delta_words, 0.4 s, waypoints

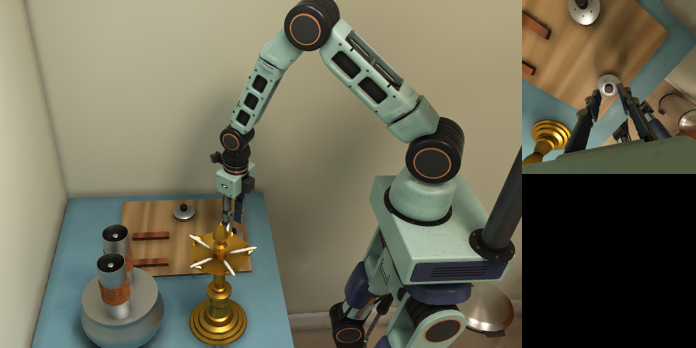R -14 973 1048, -1 100 0, 54 0 84, 38. Base. Camera 1053, 4 61 79, 100 -6 0

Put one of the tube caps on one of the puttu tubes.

R down 24 B500500500
